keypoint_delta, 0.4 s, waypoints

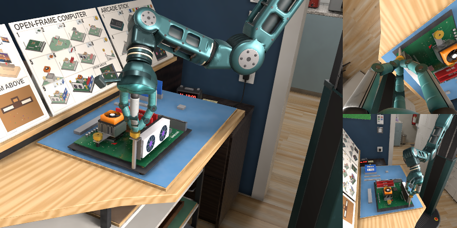R -56 414 836, 0 100 0, 6 0 100, 0, tips 0 -7 153, 7 4 153, -7 4 153. Base. Camera 563, 3 41 91, 100 -7 0

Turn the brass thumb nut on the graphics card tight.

R500516500506499501491499499t500505497i494497497m505497497 B500500500
